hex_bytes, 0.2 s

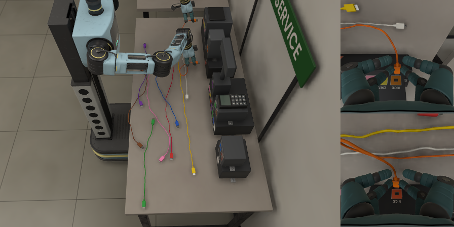R 133 1230 1126, 26 96 1, -3 0 100, 17, tips 19 -17 109, 19 17 109, -19 10 128, -19 -17 131. L 127 1136 1386, 26 97 1, -3 0 100, 17, tips 19 17 109, 19 -16 109, -19 -13 130, -19 14 130. Base. Camera 1270, 0 85 53, 100 -1 0

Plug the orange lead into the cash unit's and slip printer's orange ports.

77680C8218D37EB801D778008008008008008008008008008008008007827E28147E781F808D90800800800800800800800800800800800800800800800
